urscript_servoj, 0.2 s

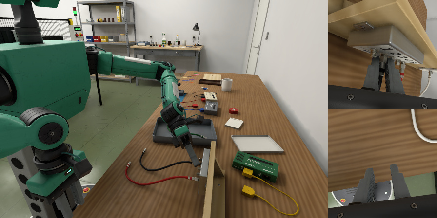R joints 116 69 -123 138 -95 76 -111, 406 -299 126, 9 0 -100, -5 -100 0, 26. L joints 77 33 -98 104 32 -31 -62, 656 -15 82, 57 -62 -54, 1 -65 76, 11. Torso joints 593. Base. Camera 694 -524 511, -26 87 -41, 96 29 0
servoj([2.0227, 1.2116, -2.1404, 2.4004, -1.6611, 1.3265, -1.9298]) # right
rq_move(194) # right
servoj([1.3476, 0.5815, -1.7022, 1.8082, 0.5584, -0.5471, -1.0899]) # left
rq_move(231) # left
set_torso([0.593])
set_base([0.000, 0.000, 0.0000])

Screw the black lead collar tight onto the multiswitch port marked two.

servoj([2.0241, 1.2132, -2.1394, 2.3999, -1.6587, 1.3269, -1.9323]) # right
servoj([1.5494, 0.4395, -1.8546, 1.7836, 0.7783, -0.8415, -1.2754]) # left
rq_move(239) # left
set_base([0.000, 0.000, 0.0004])
